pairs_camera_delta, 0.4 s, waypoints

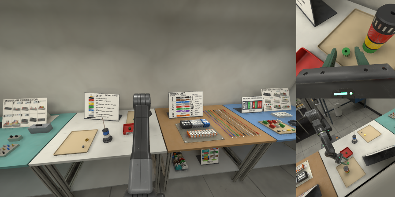R -132 218 1095, -56 35 75, 69 -32 65, 48. Camera 1528, 0 -90 -44

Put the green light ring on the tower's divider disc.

position x=-9 y=+0 z=+9 rotation rx=+0.2 ry=-0.5 rz=-0.4
